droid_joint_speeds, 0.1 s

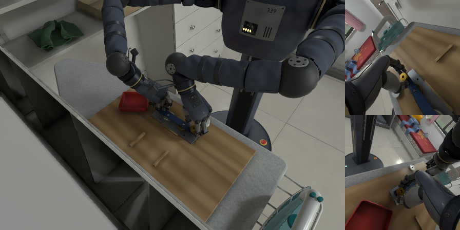R joints 94 58 -108 100 127 -67 -83, 446 -219 934, 0 -1 -100, -38 92 -1, 24, tips 15 27 124, 23 66 125, 6 67 125, -10 43 56, -22 42 51. L joints 88 -8 -101 80 74 -113 153, 474 -59 934, -1 0 -100, -40 -92 0, 24, tips 15 -28 124, 24 -67 125, 6 -67 125, -10 -43 56, -22 -42 51. Torso joints 703. Base. Camera 859 129 1536, -52 -36 -78, -52 85 -5

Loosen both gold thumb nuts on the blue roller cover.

[0.25, 0.48, -0.28, 0.69, -0.78, 1.11, 1.96, 0.65, 0.000, 0.000, 0.000, 0.002, 0.031, 0.000, 0.000, 0.000, 0.000, 0.003, -0.009, 0.039, 0.001, -0.015, 0.030, 0.10, 0.43, -0.07, 0.83, -0.67, 0.58, -1.28, 0.67, 0.001, 0.010, 0.000, 0.000, 0.000, 0.000, 0.000, 0.000, 0.000, 0.003, 0.010, 0.039, -0.002, 0.005, 0.015, -0.010, 0.000, 0.000, 0.00]
